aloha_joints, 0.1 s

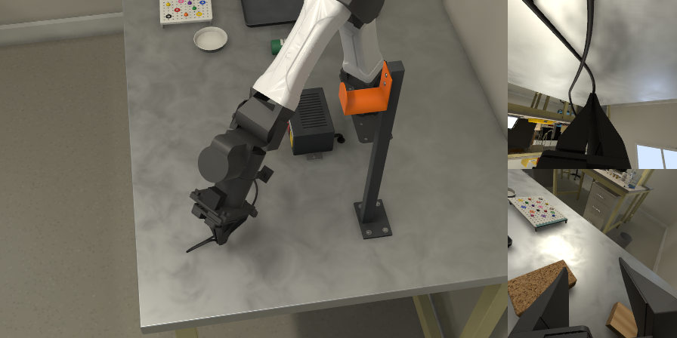R joints -62 -2 143 48 21 48, 289 -370 119, 80 48 -35, 60 -63 50, 75. L joints -41 18 110 14 90 -2, 395 598 32, 46 41 -79, -64 77 2, 2. Camera 419 1267 1118, -7 -60 -80, -99 15 -2
[-0.723, 0.318, 1.918, 0.242, 1.570, -0.039, 0.03, -1.090, -0.027, 2.487, 0.842, 0.362, 0.840, 1.00]

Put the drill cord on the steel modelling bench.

[-0.732, 0.402, 1.867, 0.238, 1.576, -0.034, 0.00, -1.090, -0.027, 2.487, 0.842, 0.362, 0.840, 1.00]
